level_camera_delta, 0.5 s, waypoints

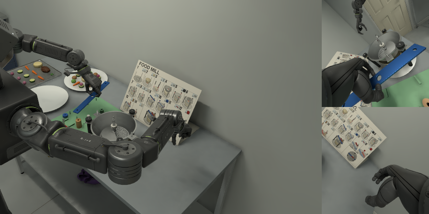R 115 851 907, 0 100 0, 59 0 81, 40, tips 13 13 104, 20 65 105, 5 66 105, -8 34 55, -18 33 50. L -283 864 1205, 0 100 -1, -88 0 48, 13, tips 14 -21 92, 14 -57 92, 5 -38 53, -9 -36 47, -18 -35 43. Base. Camera 1063, 3 60 80, 100 -5 0

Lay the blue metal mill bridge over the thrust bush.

R500500500500500500501t500500500i500500500m500500500r500500500l500500500 L534438428494429502487t501478487i504521488m500500501r500500500l500500500 B500500500
